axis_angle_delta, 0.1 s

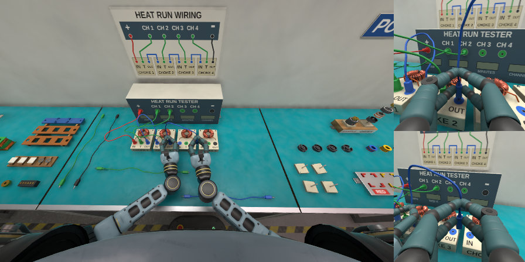R 454 0 125, 99 17 -1, 17 -98 6, 0, tips 19 -2 130, 19 7 132, -19 11 130, -19 -11 130. L 491 141 77, 98 17 4, 17 -98 3, 0, tips 19 2 130, 19 -6 132, -19 -11 131, -19 10 131. Base. Head 0 53. Camera 126 0 631, 60 0 -80, 0 -100 0

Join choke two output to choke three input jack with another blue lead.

right position: 0.0 0.0 0.0; thumb: 0.0 3.6 -3.3; index: 0.0 -4.9 -5.8; middle: 0.0 -4.7 -4.9; ring: 0.0 4.8 -5.0
left position: 0.1 0.0 -0.9; rotation: -0.02 1.00 -0.04 0.1; thumb: 0.0 -3.6 -3.1; index: 0.0 4.9 -5.7; middle: 0.0 4.9 -5.0; ring: 0.0 -4.9 -5.1
base: 0.0 0.0 0.0
head: -0.1 0.0
